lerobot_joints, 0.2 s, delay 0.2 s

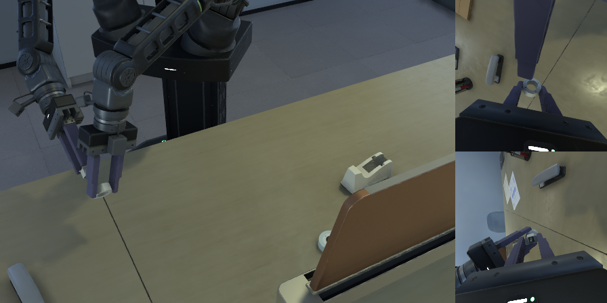R joints -18 47 -10 92 95 26 -51, 696 75 181, 55 67 -50, -15 -52 -84, 30. L joints 3 52 18 64 142 -53 82, 723 134 150, 32 -9 -94, -81 49 -32, 41. Torso joints 527. Camera 1389 619 920, -73 -23 -65, -31 95 1
{"right_j1.pos": -17.9, "right_j2.pos": 47.4, "right_j3.pos": -10.2, "right_j4.pos": 91.6, "right_j5.pos": 95.2, "right_j6.pos": 25.6, "right_j7.pos": -51.5, "right_grip.pos": 27, "left_j1.pos": 3.2, "left_j2.pos": 52.1, "left_j3.pos": 17.5, "left_j4.pos": 64.3, "left_j5.pos": 141.7, "left_j6.pos": -52.5, "left_j7.pos": 82.4, "left_grip.pos": 37, "t1.pos": 526.7}

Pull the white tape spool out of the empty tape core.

{"right_j1.pos": -18.5, "right_j2.pos": 46.6, "right_j3.pos": -12.7, "right_j4.pos": 91.9, "right_j5.pos": 89.3, "right_j6.pos": 30.8, "right_j7.pos": -53.8, "right_grip.pos": 0, "left_j1.pos": 9.6, "left_j2.pos": 49.5, "left_j3.pos": 21.3, "left_j4.pos": 68.3, "left_j5.pos": 141.6, "left_j6.pos": -57.3, "left_j7.pos": 63.4, "left_grip.pos": 28, "t1.pos": 527.1}
